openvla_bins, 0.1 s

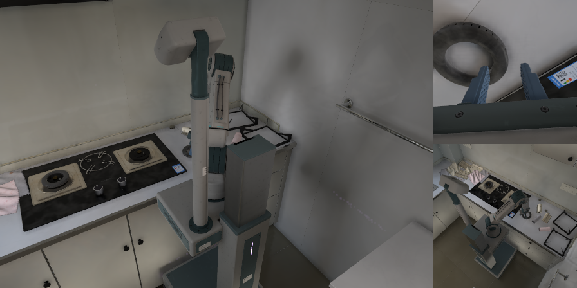R -134 35 1647, -28 78 56, -12 55 -82, 42. Base. Camera 996, 2 -83 -56

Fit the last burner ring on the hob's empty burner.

128 128 128 127 127 128 98 128 128 128
